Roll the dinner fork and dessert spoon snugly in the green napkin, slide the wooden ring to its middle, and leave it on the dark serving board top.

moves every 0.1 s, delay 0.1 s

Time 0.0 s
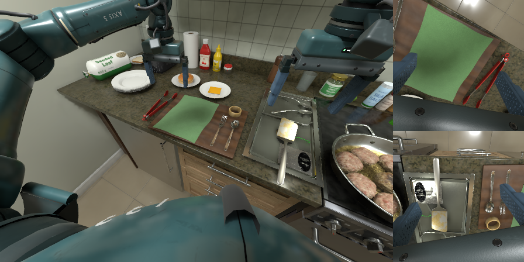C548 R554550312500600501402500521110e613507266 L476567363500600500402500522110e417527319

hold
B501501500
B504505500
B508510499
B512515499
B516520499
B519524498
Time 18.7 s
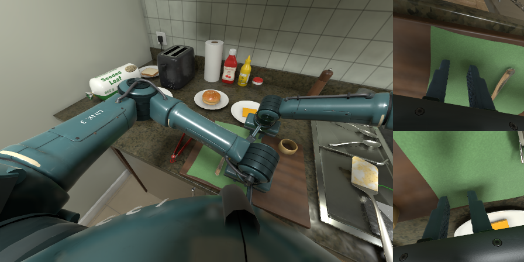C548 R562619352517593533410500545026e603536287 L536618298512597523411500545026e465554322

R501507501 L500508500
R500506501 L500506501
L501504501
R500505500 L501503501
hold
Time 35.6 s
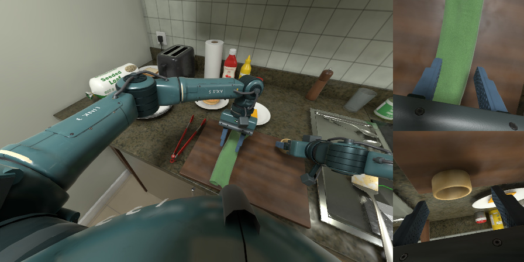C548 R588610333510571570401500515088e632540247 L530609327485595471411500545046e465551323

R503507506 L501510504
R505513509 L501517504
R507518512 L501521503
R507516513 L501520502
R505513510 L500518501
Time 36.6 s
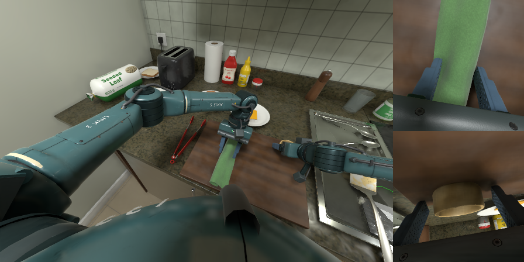C548 R592621340511571570401500515088e629544253 L530622328486595471410500545046e468558321

hold
R500500500500500500495 L500500500500500500495
hold
R500500500500500500495 L500500500500500500495
hold
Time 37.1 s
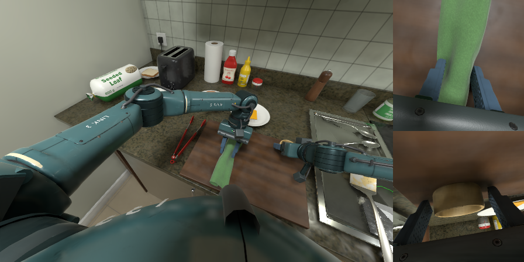C548 R592621340511571570401500515079e629544253 L530622328486595471410500545036e468558321

R500500500500500500495 L500500500500500500495
hold
R500500500500500500495 L500501500500500500495
hold
R500500500500500500495 L500500500500500500495
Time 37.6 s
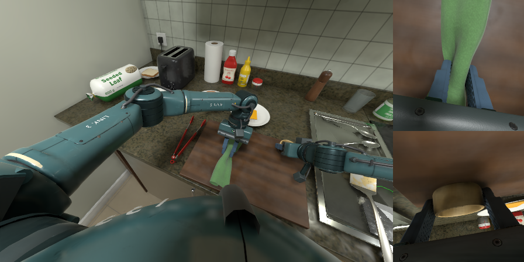C548 R592621340511571570401500515064e629544253 L530622328486595471410500545021e468558321

hold
L500500500500500500495
hold
R500500500500500500495 L499500500500500500497
hold
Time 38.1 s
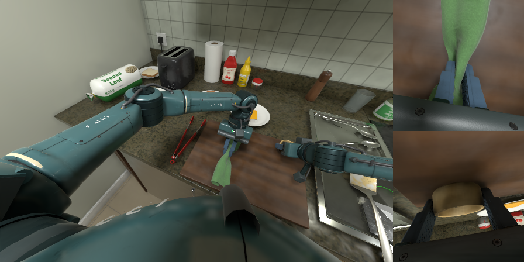C548 R592621340511570570401500515062e629544253 L530622328486595471410500545012e468558321

L500501501500500500497
hold
hold
hold
R504492497497506502500 L501493499
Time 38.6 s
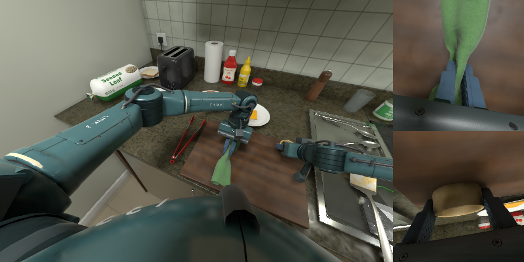C548 R592621340511570570401500515062e629544253 L530622328486595471410500545010e468558321

R508484492493512503500 L502486499501500500500
R513474486488519505500 L502481499
R515469481485526507500e500475498 L502480498
R512471475483529511500e499478498 L503480498500499500500
R507478471484529514500e500486495 L504481498500497500500
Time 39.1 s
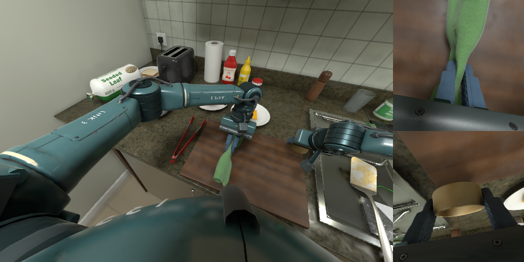C548 R598609333523583550411497546062e630537252 L531614328486595472410500544010e467554322

R502486469485529517500e502491491 L506482497501494500500
R499492467487529519500 L508484496501490500500
R497494467488529520500 L509488495500486500500
R496495468488528520500 L509492494500485500500
R494495469488528520500 L509495494500485500500
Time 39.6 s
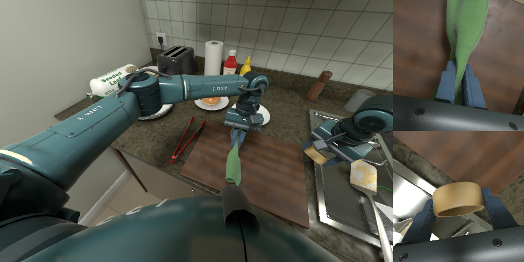C548 R598603314506599514455490589062e632533243 L535606325491595470403499525010e467550322

R493496470489528521500 L509497495500484499500
R492498473491527523500 L508497495500484499500
R491500476492526524500 L508497495499484500500
R490502480494524526500 L509498495499484500500
R489503484496524527500 L510498495500484500500
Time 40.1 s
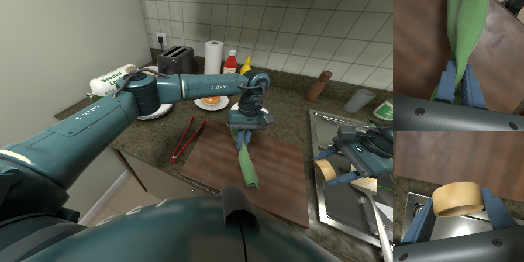C548 R593602300466594503506498600062e635539227 L540604323501595468400500496010e466550323

R489504487498523528500 L509498495500484500500
R489505490499522529500 L509497496500484500500
R489505491500522529500 L508497496500484500500
R490505492500522529500 L509497496500484500500
R491504492500522529500 L508498495500485500500
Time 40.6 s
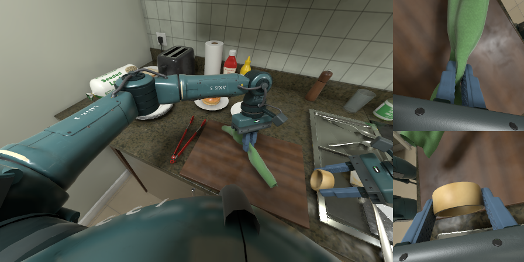C548 R587605294428565524543515589062e634544210 L545603320510595470406499466010e465550323

R492504493500522528500 L509498496500485499500
R495503495500519523500 L508497496500485499500
R496501497500513517500e496506488 L507498497500487500500e498499500
R497501498500507510500e498507493 L504499498500492500500e500497500
hold
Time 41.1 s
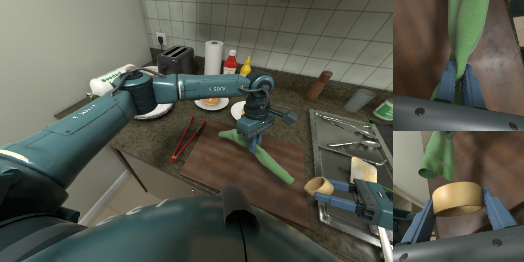C548 R585606292419536547558535574062e632546202 L549602318518595473417500445010e464550323

hold
R500500500
hold
L500499500
hold
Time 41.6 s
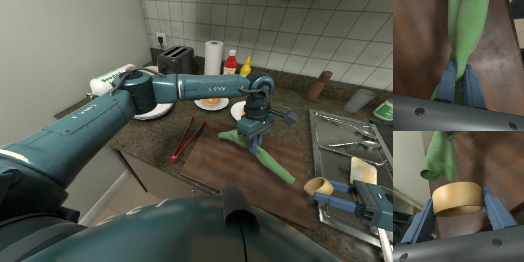C548 R585606292419535547558535574062e632546203 L548602318518595473417500445010e464550323

hold
hold
L500500500
R495500499499499499500 L500498500
R486500498498496498500 L501496499
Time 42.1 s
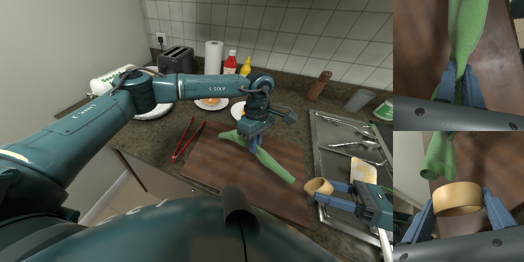C548 R585606292419536546558535574062e632546203 L549602318518595473417500445010e464549323

R478499499497493497500 L501493498
R475499500497491496500 L501493498
R477499502498492497500 L501494498
R484499506500495500500
R489499508501497502500
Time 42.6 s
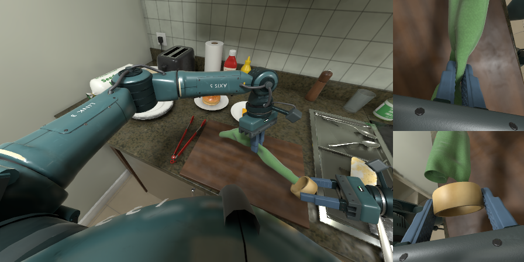C548 R573606292416542534550536579062e634545208 L549599317518595473417500445010e465548323

R493499507501498502500
R493496503501499501500
R492492499
R491489497500501499500
R492488497499502499500
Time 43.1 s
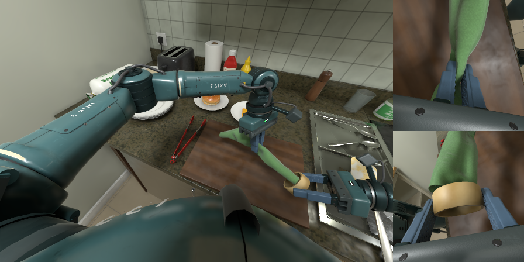C548 R569604294414539533547535581062e634545213 L549599317518595473417500445010e465548323

R492489500498504497500
R493493506496508495500
R494496510494511495500
R495498510494511495500
R496499508496509496500
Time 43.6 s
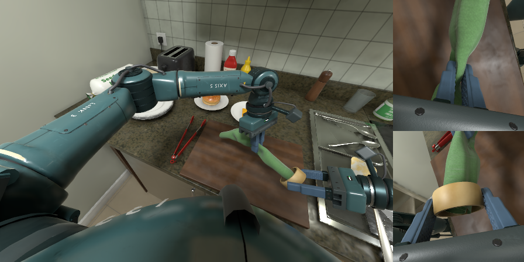C548 R565599296424549542562537570062e634545209 L549599317518595473417500445010e465548323

R498499504
hold
hold
hold
hold
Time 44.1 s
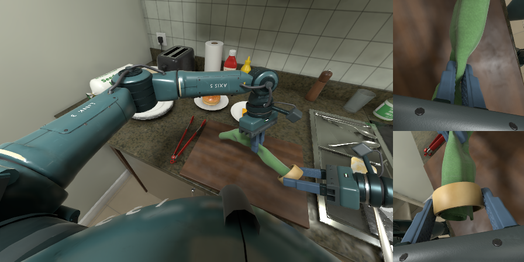C548 R564599298426551544565537567062e634545209 L549599317518595473417500445010e465548323

hold
hold
hold
hold
hold
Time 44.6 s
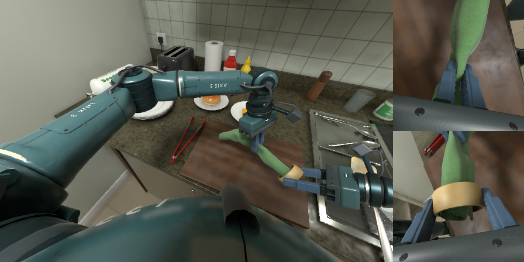C548 R564599297426551544565537567062e634545209 L549599317518595473417500445010e465548323

hold
hold
R498500501499500499500 L499500500
R496500502499501499500 L498500499
R494500503498501499500 L497501498501500500500
